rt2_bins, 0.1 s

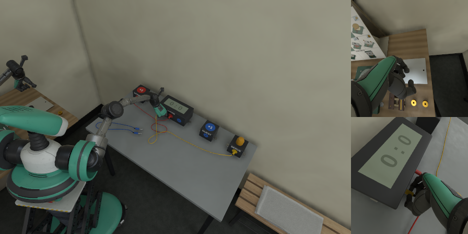R 664 -476 32, 35 20 -91, -41 -85 -34, 0, tips 18 36 105, 19 58 107, 7 45 63, -10 43 56, -22 42 51. L 540 340 259, 20 -35 -91, -6 -94 35, 12, tips 18 -28 107, 17 -67 108, 7 -43 74, -10 -40 66, -21 -39 60. Base. Camera -395 -618 1230, 66 2 -75, 11 -99 7

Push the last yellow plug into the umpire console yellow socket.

0 130 127 128 128 128 128 255 128 128 128 128 128 128 128 128 128 128 128 128 128 128 128 128 128 128 128 128 128 224 128 128 128 128 128 128 128 128 128 128 128 128 128 128 128 128 128 128
